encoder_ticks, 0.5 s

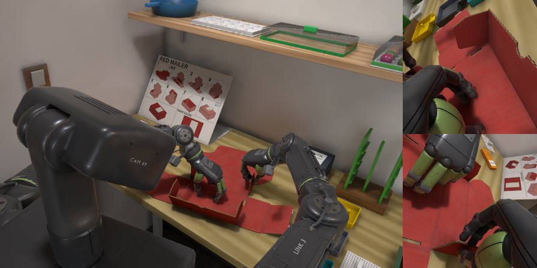R joints 86 20 -86 43 117 -58 -64, 670 -101 57, 18 3 -98, 26 96 8, 7, tips 15 33 124, 23 57 125, 6 55 125, -10 40 66, -21 39 60. L joints 85 18 -92 60 116 -59 -51, 570 13 18, 0 1 -100, -10 100 1, 38, tips 15 -21 125, 24 -75 126, 7 -72 125, -10 -40 66, -21 -39 60. Torso joints 412. Base. Camera -199 -249 715, 81 31 -50, 39 -92 6
3027,2274,1067,2536,3378,1387,1316,7,15,33,124,23,57,125,6,55,125,-10,40,66,-21,39,60,3015,2254,999,2735,3363,1380,1468,38,15,-21,125,24,-75,126,7,-72,125,-10,-40,66,-21,-39,60,412,0,0,2048

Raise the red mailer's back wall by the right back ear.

3038,2238,1054,2485,3359,1343,1279,0,16,47,120,22,48,123,6,49,122,-10,40,64,-22,39,59,3006,2245,982,2727,3348,1384,1471,40,16,-22,125,24,-81,127,6,-74,125,-10,-40,67,-21,-39,60,411,0,0,2048
